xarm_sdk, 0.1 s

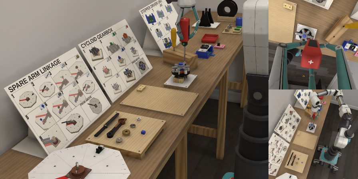R 409 -244 213, 2 -2 -100, -22 -98 1, 35, tips 0 -31 198, 12 16 196, -21 2 199. Camera -207 1316 770, 46 -77 -44, -87 -48 -6
arm.set_servo_cartesian([409.3, -243.9, 213.0, 179.4, -1.6, -12.6])
arm.set_gripper_position(169)
arm.move_thumb(0.0, -30.9, 198.1)
arm.move_index(11.8, 15.8, 196.2)
arm.move_middle(-20.7, 2.3, 198.6)

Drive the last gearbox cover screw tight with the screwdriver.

arm.set_servo_cartesian([409.5, -244.0, 213.8, 179.2, -1.8, -10.4])
arm.set_gripper_position(96)
arm.move_thumb(0.0, 8.1, 185.1)
arm.move_index(-17.2, -22.2, 174.2)
arm.move_middle(17.3, -14.7, 181.6)
